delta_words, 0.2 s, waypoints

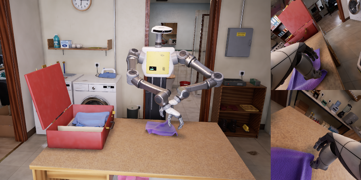R 294 660 1420, 0 100 0, 94 0 -35, 47, tips 13 20 134, 25 82 135, 6 82 135, -11 83 132. L 261 661 1634, -11 99 0, 99 11 12, 46, tips 14 -20 134, 25 -82 136, 7 -82 136, -12 -82 131. Base. Camera 729, 0 27 96, 100 -1 0

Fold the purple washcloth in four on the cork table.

R left 9 up 15 away 1 ccw 1 open 1t500500500i500501500m500500500r500501500 L left 4 up 14 cw 1 tipright 1 open 2t500501500i500500500m500499500r500500500 B500500500
